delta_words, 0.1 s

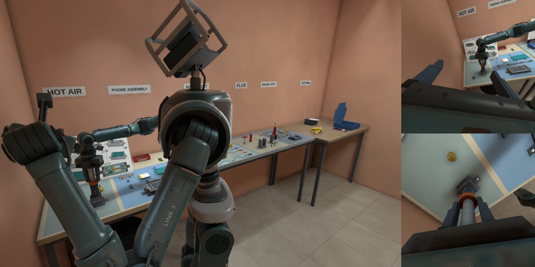R -531 498 860, 0 100 1, 100 0 6, 41. L -388 163 474, -54 25 81, 81 43 40, 110. Base. Camera 637, 0 29 96, 100 0 0

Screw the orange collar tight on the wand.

R left 1 away 2 cw 29 tipleft 1 close 10 L right 0 B500500500
